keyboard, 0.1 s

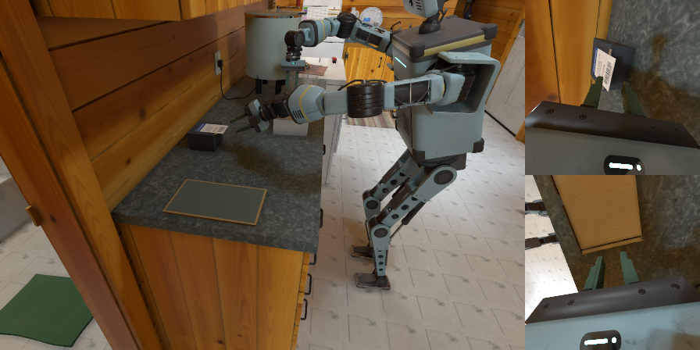R 146 416 1392, -1 99 -13, -99 1 11, 28. L -100 468 1042, -86 47 19, 46 88 -10, 34. Base. Camera 564, 1 56 83, 100 -1 0

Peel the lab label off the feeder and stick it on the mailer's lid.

L> a11 f4 w1 q1 x3
